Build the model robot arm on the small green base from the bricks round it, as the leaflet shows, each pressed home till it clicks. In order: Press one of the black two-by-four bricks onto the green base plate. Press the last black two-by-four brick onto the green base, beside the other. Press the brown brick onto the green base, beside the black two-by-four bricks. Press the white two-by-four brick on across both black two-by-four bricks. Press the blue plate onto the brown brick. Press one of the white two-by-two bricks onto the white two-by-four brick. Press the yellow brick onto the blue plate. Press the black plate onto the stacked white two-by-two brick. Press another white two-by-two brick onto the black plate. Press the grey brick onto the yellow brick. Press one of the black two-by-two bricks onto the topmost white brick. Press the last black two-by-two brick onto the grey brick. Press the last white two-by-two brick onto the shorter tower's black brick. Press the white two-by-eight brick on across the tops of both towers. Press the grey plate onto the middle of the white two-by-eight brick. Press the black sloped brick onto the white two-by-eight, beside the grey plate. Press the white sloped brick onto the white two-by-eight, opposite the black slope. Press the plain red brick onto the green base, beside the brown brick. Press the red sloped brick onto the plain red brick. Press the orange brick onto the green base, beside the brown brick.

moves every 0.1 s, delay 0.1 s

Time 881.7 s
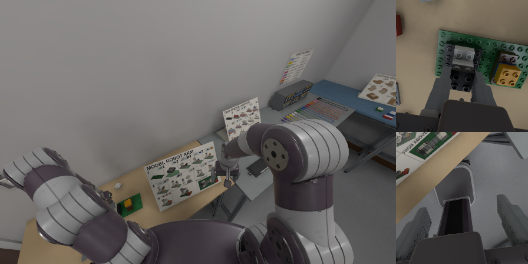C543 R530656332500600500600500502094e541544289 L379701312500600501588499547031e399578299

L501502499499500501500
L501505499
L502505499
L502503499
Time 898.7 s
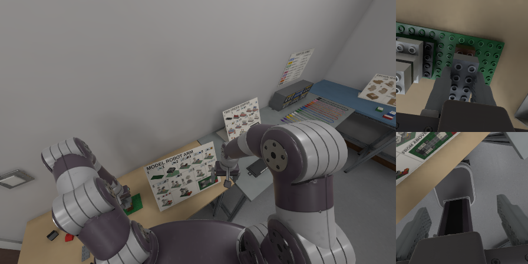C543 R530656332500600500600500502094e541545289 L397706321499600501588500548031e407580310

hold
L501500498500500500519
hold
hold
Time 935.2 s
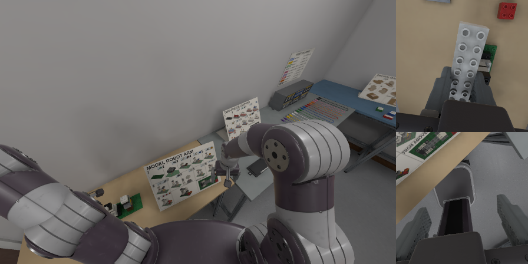C543 R530655332500600500600500502094e541544289 L380681303499600499456500590031e406559291

L524508536501497499500
L515512522501497500500
L507513510
L503511502501499500500
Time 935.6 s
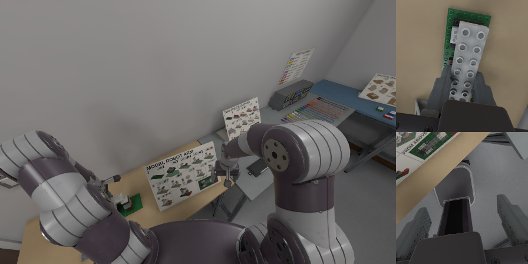C543 R530656332500600500600500502094e541544289 L387685315499600500452500588031e408563299

L501506500
hold
hold
hold
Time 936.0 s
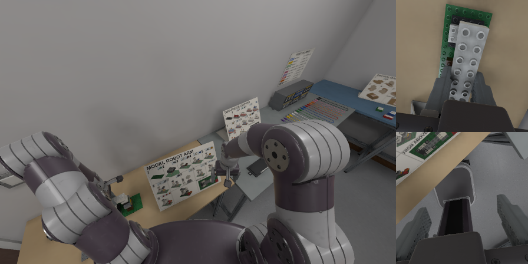C543 R530656332500600500600500502094e541544289 L388688316499600500452499588031e407565300

L501499499
hold
L501499498
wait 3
L501502500500499500500
L502505501
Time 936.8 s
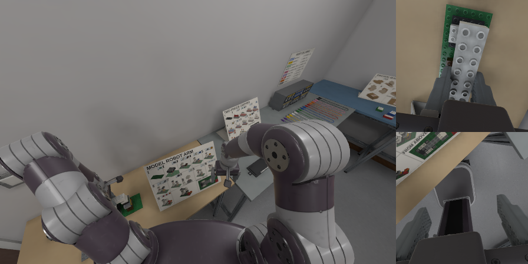C543 R530655332500600500600500502094e541544289 L388688316499600500452499588031e407564300

L502505501499499500500
L502503500
L501502499500500500500
L499501498
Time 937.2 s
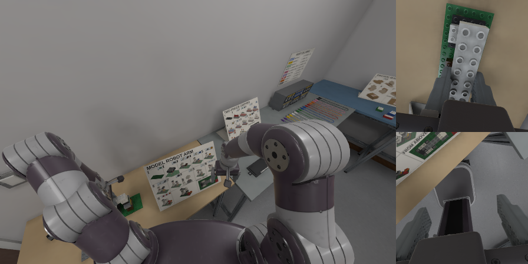C543 R530655332500600500600500502094e541544289 L388690316500600499451500587031e407566302

L500501497
hold
L502500498
L502501499
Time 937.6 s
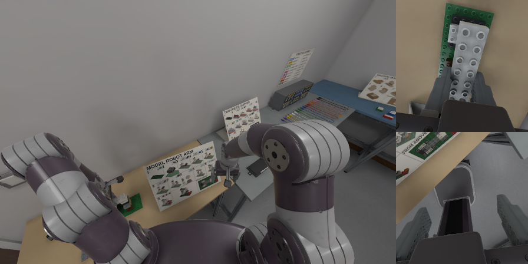C543 R530656332500600500600500502094e541544289 L388690316500600500451500587031e406566301

L502507499
L501513499
L501514499
L501510499
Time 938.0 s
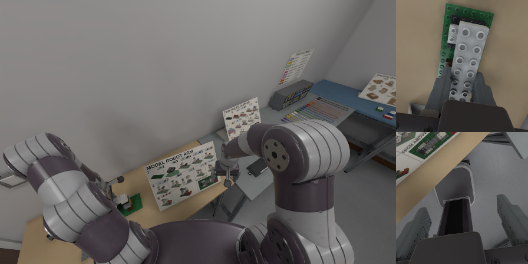C543 R530656332500600500600500502094e540544290 L387691317499600500451500587031e405568303

L501505499
L501501499
L501500499
hold
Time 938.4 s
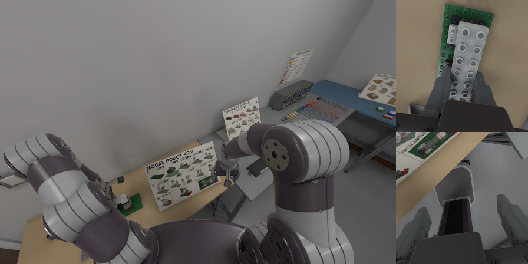C543 R530656332500600500600500502094e541544289 L388691316499600500451500587031e406567302

L502499499
hold
hold
L501499499500500500519
hold
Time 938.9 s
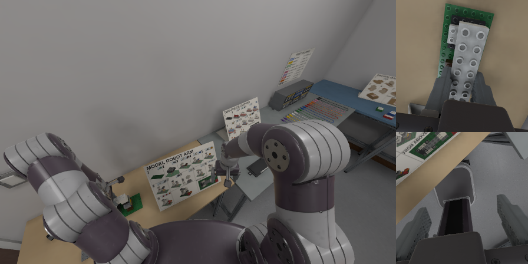C543 R530655332500600500600500502094e541544289 L388691316499600500451500587031e406567302

hold
hold
L501498499
L501490499
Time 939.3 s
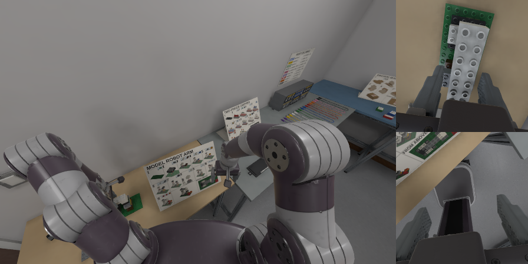C543 R530655332500600500600500502094e541544289 L388691316499600499451500587050e406567302

L501481498
L499476495500504500500
L496476490500508499500
L492482483500513499500
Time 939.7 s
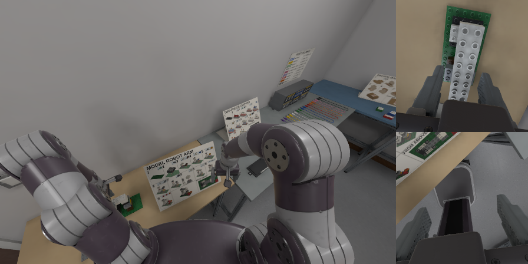C543 R530656332500600500600500502094e541544289 L387682314499600500456500590050e409560297

L488491477500517500500
L486499475500519500500
L486503474500519500500
L487506474500519500500
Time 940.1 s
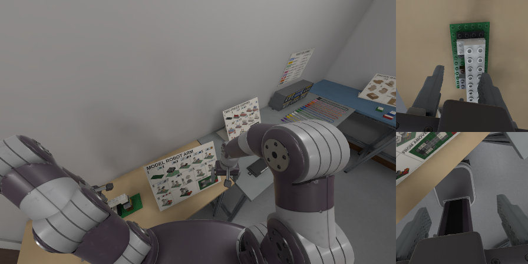C543 R530655332500600500600500502094e541544289 L381681305500600500480500598050e406559290

L487508475499519501500
L487510476499519501500
L487511476500520501500
L487513476500520501500
